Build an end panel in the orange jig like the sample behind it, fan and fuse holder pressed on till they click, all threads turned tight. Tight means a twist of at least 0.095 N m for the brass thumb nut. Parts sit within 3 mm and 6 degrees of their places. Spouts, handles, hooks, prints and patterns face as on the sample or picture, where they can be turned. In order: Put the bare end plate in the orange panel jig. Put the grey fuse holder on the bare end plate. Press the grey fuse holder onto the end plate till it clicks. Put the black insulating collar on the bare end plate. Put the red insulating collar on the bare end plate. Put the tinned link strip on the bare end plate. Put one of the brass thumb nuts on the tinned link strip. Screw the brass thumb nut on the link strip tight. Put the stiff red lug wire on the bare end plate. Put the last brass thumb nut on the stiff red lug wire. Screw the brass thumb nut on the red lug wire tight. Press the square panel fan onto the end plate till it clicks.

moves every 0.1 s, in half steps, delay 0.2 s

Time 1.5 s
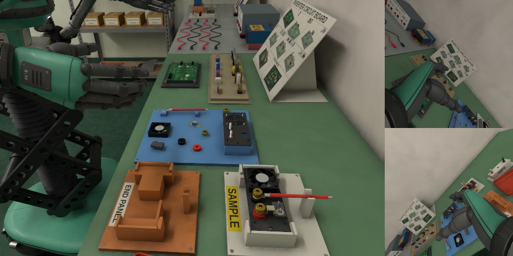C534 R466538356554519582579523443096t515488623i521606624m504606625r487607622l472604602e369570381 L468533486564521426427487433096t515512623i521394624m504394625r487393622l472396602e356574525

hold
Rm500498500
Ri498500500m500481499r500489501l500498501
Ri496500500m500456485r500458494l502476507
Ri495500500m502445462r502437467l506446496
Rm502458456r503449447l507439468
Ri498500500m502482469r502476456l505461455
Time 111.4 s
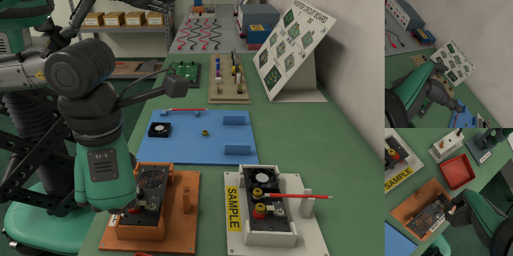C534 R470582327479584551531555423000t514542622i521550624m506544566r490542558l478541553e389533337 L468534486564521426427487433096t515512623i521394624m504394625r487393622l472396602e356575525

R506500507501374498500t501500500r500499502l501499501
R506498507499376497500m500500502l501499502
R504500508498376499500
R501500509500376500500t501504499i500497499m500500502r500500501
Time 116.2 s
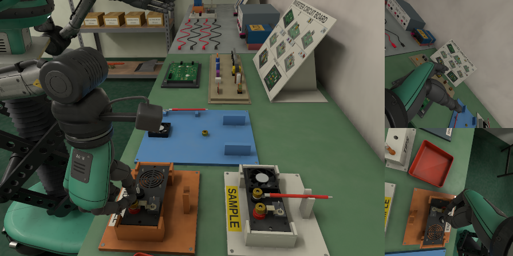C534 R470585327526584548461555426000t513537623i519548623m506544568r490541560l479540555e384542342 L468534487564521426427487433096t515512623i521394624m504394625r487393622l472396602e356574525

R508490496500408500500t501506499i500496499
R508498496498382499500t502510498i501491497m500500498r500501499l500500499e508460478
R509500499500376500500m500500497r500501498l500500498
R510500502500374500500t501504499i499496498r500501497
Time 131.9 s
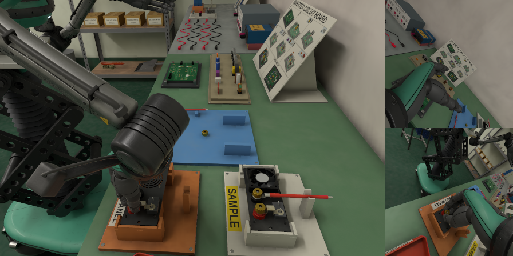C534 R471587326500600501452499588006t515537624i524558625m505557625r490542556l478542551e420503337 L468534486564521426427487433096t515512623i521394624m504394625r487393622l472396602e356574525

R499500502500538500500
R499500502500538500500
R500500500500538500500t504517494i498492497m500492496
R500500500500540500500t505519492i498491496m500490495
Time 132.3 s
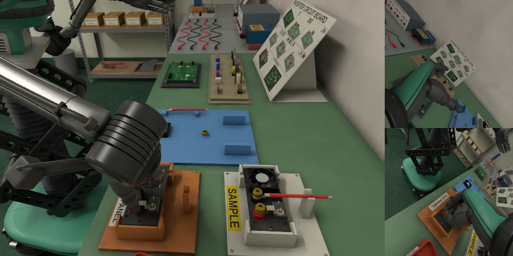C534 R471587326500600501473499596005t512537624i524557625m505558625r490543556l478542551e412510334 L468533486564521426427487433096t515512623i521394624m504394625r487393622l472396602e356574525

R500500500500540500500t506516494i498493497m500491496
R500498500500538500500t507518493i498493497m500490495
R500498500498536499500t507517494m500491496
R500498500499524497500t508519493i498492497m499489495
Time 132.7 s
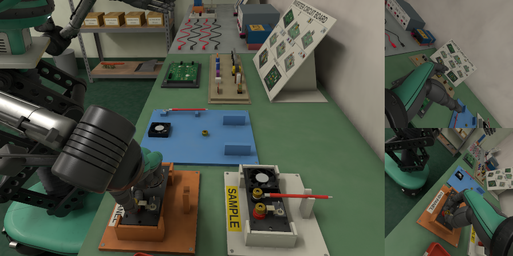C534 R471587326500600501504499600005t511537623i524556625m506559625r490544556l478542551e401520333 L468534486564521426427487433096t515512623i521394624m504394625r487393622l472396602e356574525

Rt508522491i498491496m499487494
R502500501500502500500t509523490i498490496
Rt509523491
Rt510523491
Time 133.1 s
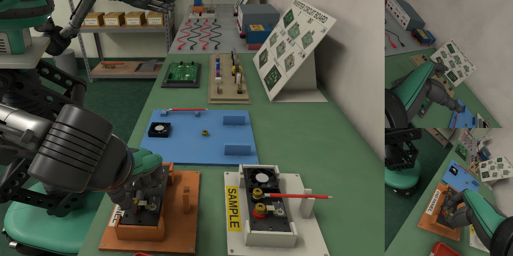C534 R471587326501600500514500599005t511538623i524556624m506559625r490544556l478542551e397522333 L468533486564521426427487433096t515512623i521394624m504394625r487393622l472396602e356574525

Rt510520492i498492497m499489495
Rt510514495i498495498m499492496
R500498500500496500500t509510497i499497499m500494497
R502500501500470500500t508507498i499498500m500495498e532476499
R502500501500442500500t507505499i499499500m500496499
R503498503500426500500t505504499r500499501l501499501e583436505
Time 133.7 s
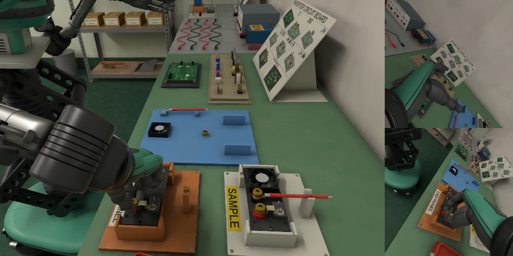C534 R471587326500600501511499599006t512537624i524557625m506560625r490544556l478542551e399521333 L468533486564521426427487433096t515512623i521394624m504394625r487393622l472396602e356574525

R500498500500424500500t503503499m500498499r500499502l501499502
R499498497500426500500i500499499r500498503l501499503e603400532
R499498497500432500500t500503499r500499504l500499503
R499504504499454502500m500499500l500499503
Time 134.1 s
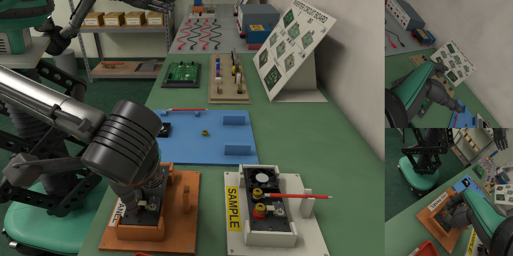C534 R471587326501600501462499592008t516535624i524558626m506558625r490542557l479541552e417504336 L468533486564521426427487433096t515512623i521394624m504394625r487393622l472396602e356574525

Rt498502500m500500501r500499503l500499503
R498500499500496500500t497502500m500501501
Ri499498500r500499502
Rl501500501
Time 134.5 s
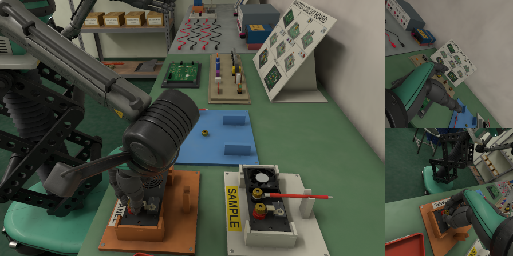C534 R471587326500600501439499579009t518535624i524559625m506557625r490541561l478540556e424500339 L469533486564521426427487433096t515512623i521394624m504394625r487393622l472396602e356575525

Rt497502499r500500501
Rt497504499i500497499r500500501
Rt497512496i499493498m500497498
Rt498520492i498489496m500493496r500501498l500500498
Rt499525489i497486495m500490495r500500497
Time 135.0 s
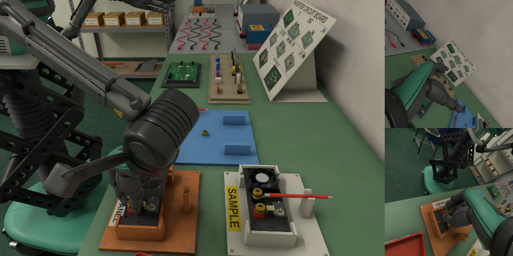C534 R471587326500600501439499579009t517535625i524560626m506558625r490540563l479540557e424500339 L468534486564521426427487433096t515512623i521394624m504394625r487393622l472396602e356575525

Rr500500497l500500498
Rt498523490r500500497l500501498
Rl501501498
Rr500501497l500501498
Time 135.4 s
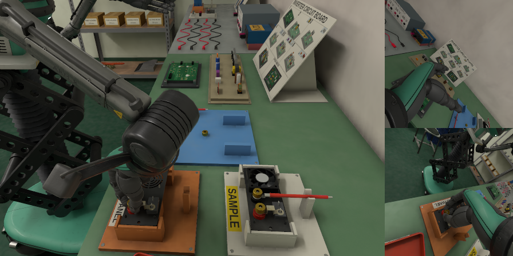C534 R471587326500600501439499579006t518537624i523559626m507556624r490541560l479540555e424500339 L468534486564521426427487433096t515512623i521394624m504394625r487393622l472396602e356575525

hold
R500498500500502500500t497523490m499492496l500501498
R498498499500514500500r499501498
R498500499500528500500
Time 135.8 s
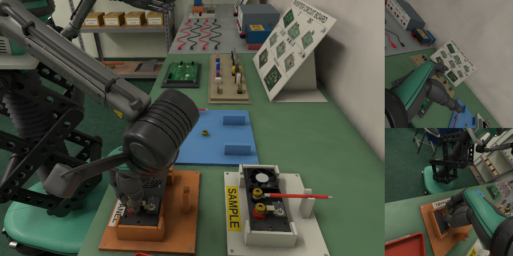C534 R471587326500600501439499579006t517537624i523559626m507556624r490541557l478541552e424500339 L468534486564521426427487433096t515512623i521394624m504394625r487393622l472396602e356575525

R498500499500536500500
R498500499500538500500e452536480
R500500500501538498500
R499500502501536498500
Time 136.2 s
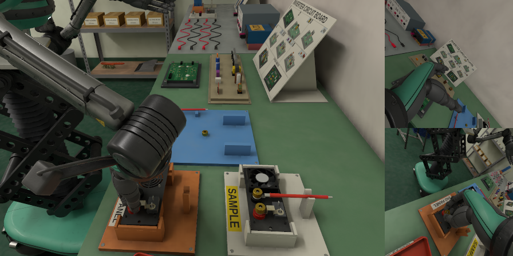C534 R471587326500600501459499591005t514538624i523558625m506558624r490542556l478542551e417505336 L468534486564521426427487433096t515512623i521394624m504394625r487393622l472396602e356575525

R499500502500538500500t501520492i499489496m500491496r500501500
R502498501500538500500t503523490i499489495m500489495
R502498501500538500500
R499498502500538500500t503516495i498494498m499492497e461522496
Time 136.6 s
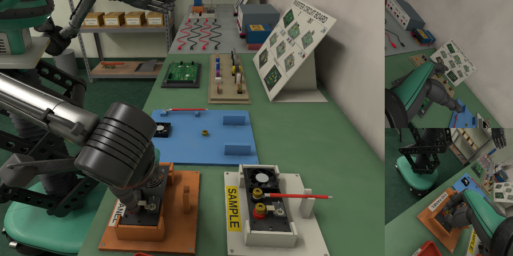C534 R471587326500600501484499599005t511538623i524556625m506558625r490543556l478542551e406516334 L468534486564521426427487433096t515512623i521394624m504394625r487393622l472396602e356574525

R499498502500538500500t504515495
R500500500500534500500t506517494m499491496
R500500500500522500500t507516494i498495498
R502500501498510499500t508518493i498494497m500489495
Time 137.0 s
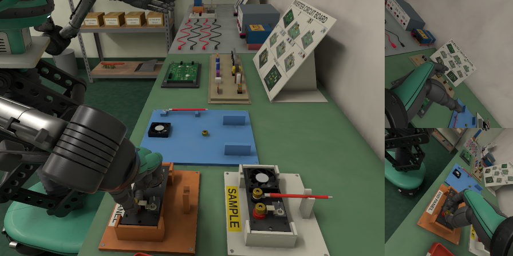C534 R471587326500600501507499600005t510537623i524555625m506559625r490543556l478542551e400520333 L468533486564521426427487433096t515512623i521394624m504394625r487393622l472396602e355574525

Rt508520492i498492497m500488494
Rt509523491m499487494
Rt509520492i498493497m499490495
Rt509514495i499496498m499492497
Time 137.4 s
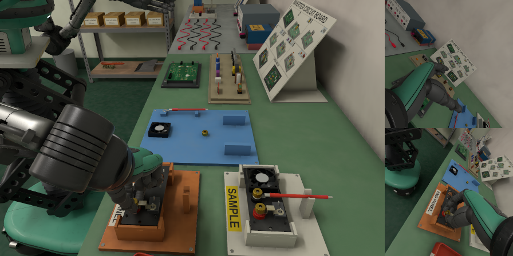C534 R471587326500600500514500599004t510538623i524555625m506559625r490543556l478542551e397522333 L468534486564521426427487433096t515512623i521394624m504394625r487393622l472396602e355574525

R502498501500494500500t509510497i499498499m500494498
R502498501500470500500t509507498i499499499m500495498
R502500501500442500500t508505499i499499500m500496499
R502500501500428500500t506504499i499499500m500497499r500500501l500500501e581438505
